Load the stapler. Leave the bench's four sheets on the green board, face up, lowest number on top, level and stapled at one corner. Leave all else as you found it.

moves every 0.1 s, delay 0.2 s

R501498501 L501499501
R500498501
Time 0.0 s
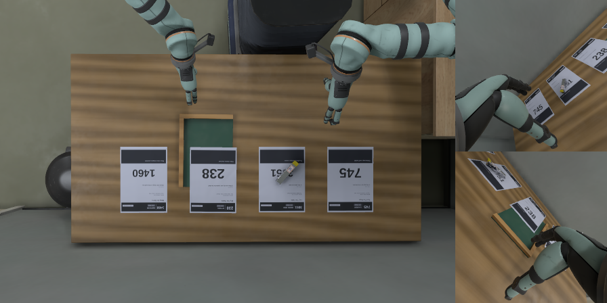C591 R479804297500600500506500400081t513490603i518589604m503590605e439710360 L565751279500600500494500600081t513510603i518411604m503410605e639708312

R498497499499501500500
R496494495498502500500e496504503
R494492491496503499500e494508505 L501498502
R491490488495504499500e493510507
R490489485495505499500e492512506
R490488482494505498500e490515506
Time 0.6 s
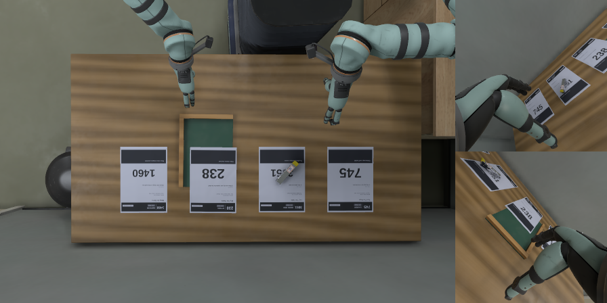C591 R477802294501600497503497400081t513490603i518589604m503590605e438711361 L565751279500600500494500600081t513510603i518411604m503410605e639708312

R491488480494505497500e489518504
R493488478494505497500e490520500
R496488476495504496500e491522496
R500488475495503496500e492522492
R504488474495501497500
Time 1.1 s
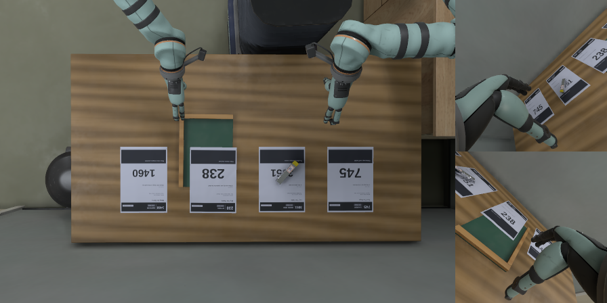C591 R472796282505599487493487401081t513490603i518589604m503590605e433719364 L565751279500600500494500600081t513510603i518411604m503410605e639708312

R509487473496500498500
R513486473497499499500e499514478
R516485474497497499500e503508475
R518483474497496501500e505503474
R518482476498496502500e507500474
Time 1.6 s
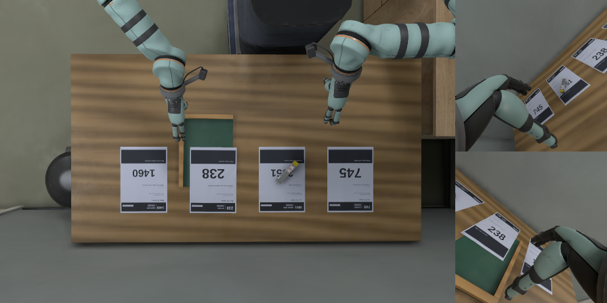C591 R474791267510597480490481402081t513490603i518589604m503590605e431728356 L565751279500600500494500600081t513510603i518411604m503410605e639708312

R517480479498496503500e508496477
R516480482497496504500e509492480
R514480484497496505500e510491481
R512481487498497505500e509491484
R509483490498498504500e509490487
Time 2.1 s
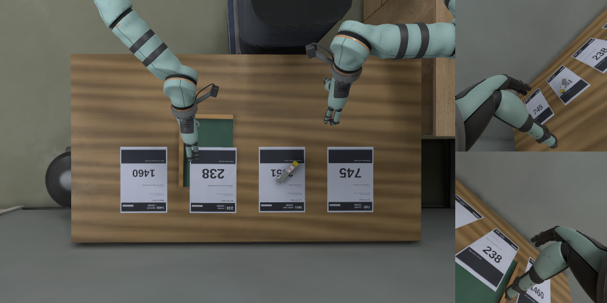C591 R483782254508597477499477403081t513490603i518589604m503590605e435727344 L565751279500600500494500600081t513510603i518411604m503410605e639708312

R507486493498498503500e507491491
R505489496499499503500
R503493499
hold
R501498501
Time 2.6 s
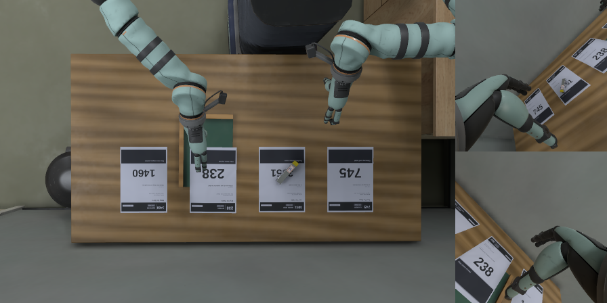C591 R487775248502597475505475403081t513490603i518589604m503590605e439722338 L565751279500600500494500600081t513510603i518411604m503410605e639708312

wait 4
R502497502
hold
R502497502
hold
hold
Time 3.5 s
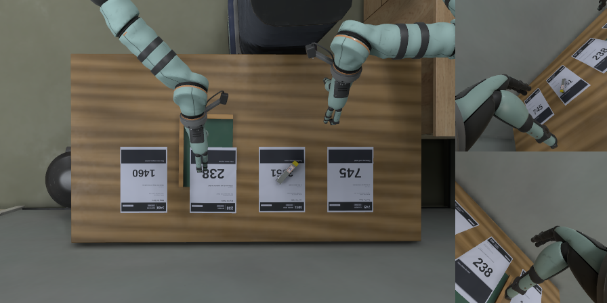C591 R488774248501597475505475403081t513490603i518589604m503590605e439722338 L565751279500600500494500600081t513510603i518411604m503410605e639708312

L501499501
R501503501e499509498 L501503500e500499501
R501511500e497522496 L501511500e499499503
R501520500e496532495 L501519500e499504502
R500525500e495535495 L501524499501500500500e499509500
R500523500500500500500e496532496 L501523499e499511499
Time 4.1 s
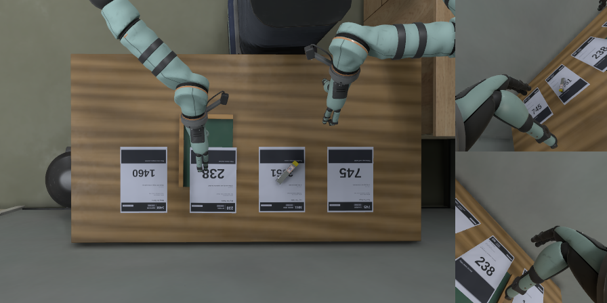C591 R488778248501597475505475403081t513490603i518589604m503590605e438726337 L565755279500600500494500600081t513510603i518411604m503410605e638708313

R501520501e497530496 L502520501e499512499
R501519502e497529496 L502519502e500514498
R501516502e497527497 L501517502e499514498
R501516501e498527497 L501516502e499514498
R501517501e497528497 L501517503e499514499
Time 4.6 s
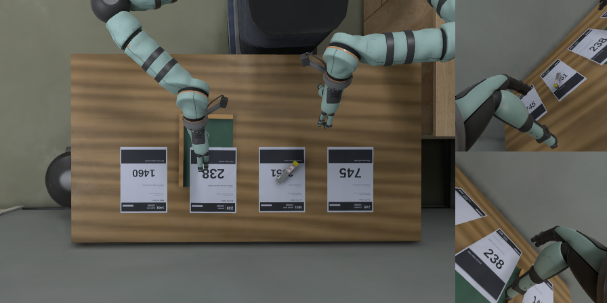C591 R488791248501597475505475403081t513490603i518589604m503590605e436744336 L565769278500600501494499600081t513510603i518411604m503410605e638714313

R501514502e497527498 L500514503e499512501
R501506503e498522499 L501507503499500500500e499508503
R501498503499500500500e499512500 L501499504e499500505
R501495503
hold
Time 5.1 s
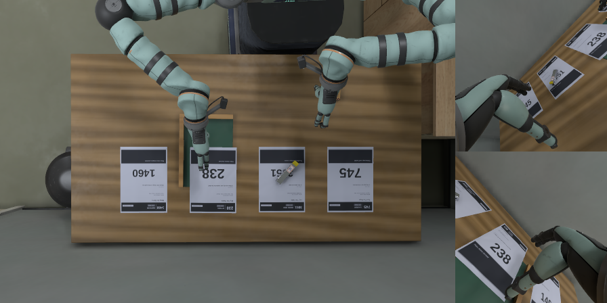C591 R488799248501597475505475403081t513490603i518589604m503590605e434757336 L565776278500600500494500600081t513510603i518411604m503410605e638720313

hold
hold
B500500498
B499499491
B498498478
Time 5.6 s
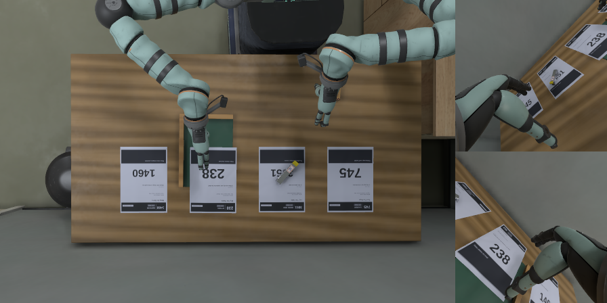C591 R488798248501597474505474404081t513490603i518589604m503590605e434758336 L565776279500600500494500600081t513510603i518411604m503410605e637719315

B497497465
B496496453
B494495442
B493494434
B493493430
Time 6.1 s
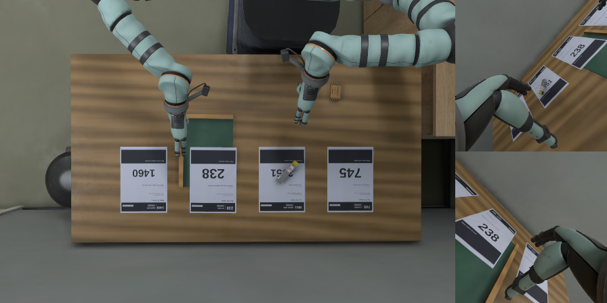C591 R469798260498597474493474404081t513490603i518589604m503590605e428758351 L550776281500600500507500600081t513510603i518411604m503410605e628719308

B493493427
B493494427
B493494431
B494494436
B495495444
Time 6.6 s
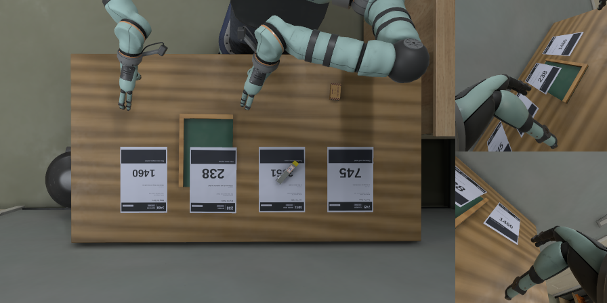C591 R434798294492597476467474409081t513490603i518589604m503590605e418758391 L517776292500600500534500594081t513510603i518411604m503410605e600719297

B496496455
B497497467
B498498480
hold
hold
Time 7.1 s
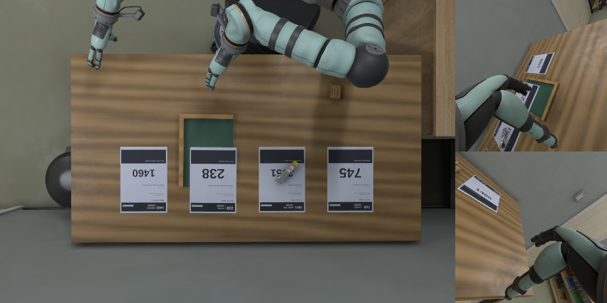C591 R416798320487597478452474416081t513490603i518589604m503590605e419758421 L498776304500600500550500587081t513510603i518411604m503410605e579719294

hold
hold
hold
L509504489499508500500t500499500i500501500m500501500
L517509474498516500500t500494501i500506501m500507500
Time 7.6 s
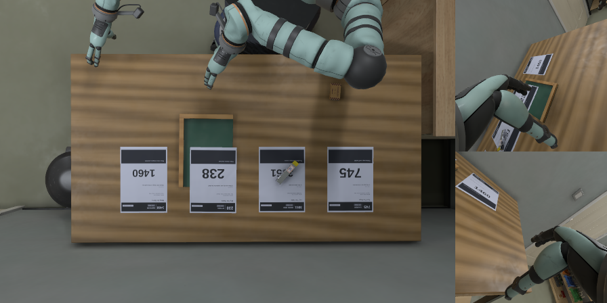C591 R416798320487597478451474417081t513490603i518589604m503590605e419758423 L498776304500600500550500587081t513510603i518411604m503410605e577719294

L524513463497521500500t500489501i500511501m500512500
L528516458496525499500t500485501i500514501m500512500
L529517457496526499500t500487500i500512500m500512500
L528517457496527499500t500498500i500499500m500501500
L528517457496527499500t500489500i500506500m500505500
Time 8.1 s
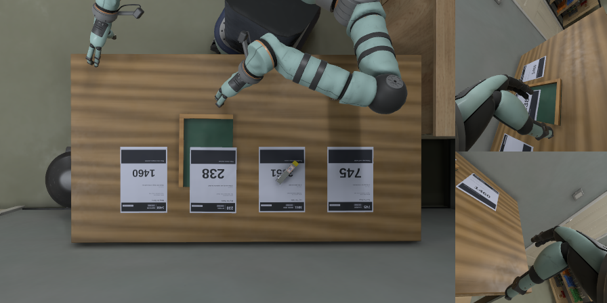C591 R416798320487597478451474417081t513490603i518589604m503590605e419758423 L508783286500600495577503563062t513498605i518424606m503423605e595733282

L528517456496527500500t500497500i500502500m500502500
L528516456496527500500t500496500m500505500
L528516456496527499500m500501500
L527517457495527499500t501484498i500510499m500505499
L527517457495527499500t500500499i500501500m500502500
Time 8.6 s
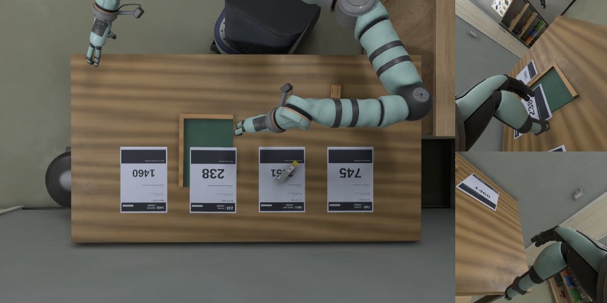C591 R416798321487597478451474417081t513490603i518589604m503590605e419758424 L523793262497599489598505517049t513490605i518429606m504429605e619752279

L528517456495527499500t500494499i500505499m500505499
L528517456496528499500t499508500i500497500m500500501
L527517457496528499500
L526516459495526499500m500499500
L522513465495522499500
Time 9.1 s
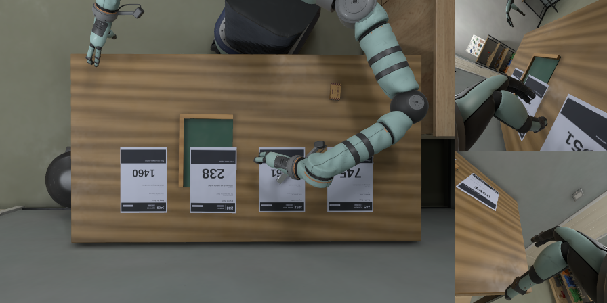C591 R416798320487597478451474417081t513490603i518589604m503590605e419758424 L538803237491599486594504466041t513486604i518433605m504432605e622763278

L517510474496518499500e471516490
L509505487498510499500e479511493
Le490504497
L500498501
L500497501499500499500
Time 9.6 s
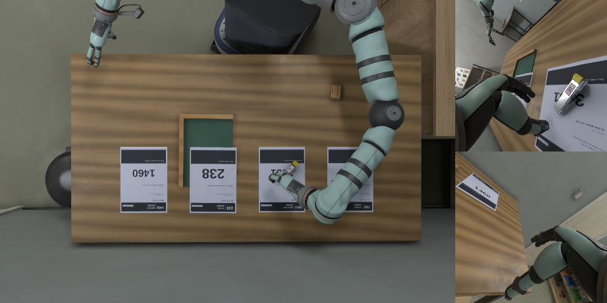C591 R416798320487597478451474417081t513490603i518589604m503590605e419758424 L547809222486598485579502439046t512490604i518431605m504432605e611772273

hold
L500499502500500499500
L502503505504502496500
L503507508508503493500e482508496
L503513509510503492500e480513497
